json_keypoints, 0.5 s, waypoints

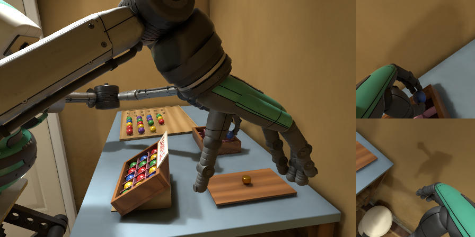R 519 -377 216, 0 0 -100, 100 0 0, 96, tips 15 -12 123, 21 106 124, 4 106 125, -13 107 122, -28 104 102. L 740 152 72, 23 -2 -97, -97 9 -23, 22, tips 15 -27 125, 24 -63 126, 7 -65 126, -10 -41 61, -22 -40 55. Base. Camera 379 -637 377, 21 94 -28, 97 -23 -5
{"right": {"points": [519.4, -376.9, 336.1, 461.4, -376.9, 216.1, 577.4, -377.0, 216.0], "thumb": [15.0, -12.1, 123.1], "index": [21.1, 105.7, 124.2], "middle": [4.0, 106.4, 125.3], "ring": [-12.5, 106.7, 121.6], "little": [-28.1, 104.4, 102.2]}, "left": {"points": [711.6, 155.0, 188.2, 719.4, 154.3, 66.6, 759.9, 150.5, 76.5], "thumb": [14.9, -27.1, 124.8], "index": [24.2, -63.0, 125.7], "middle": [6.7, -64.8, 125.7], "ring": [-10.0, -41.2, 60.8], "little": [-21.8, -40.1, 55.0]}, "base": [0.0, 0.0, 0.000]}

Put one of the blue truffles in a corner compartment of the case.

{"right": {"points": [519.5, -376.8, 336.0, 461.5, -376.9, 216.0, 577.5, -376.9, 216.0], "index": [21.1, 105.6, 124.2], "ring": [-12.6, 106.7, 121.6]}, "left": {"points": [713.3, 153.4, 172.5, 728.2, 152.0, 52.7, 754.1, 149.6, 58.9], "thumb": [15.6, -34.6, 123.1], "index": [23.9, -60.1, 124.9], "middle": [6.6, -62.6, 124.8], "ring": [-10.0, -41.2, 60.1], "little": [-21.0, -40.2, 55.5]}, "base": [0.1, -0.1, 0.000]}
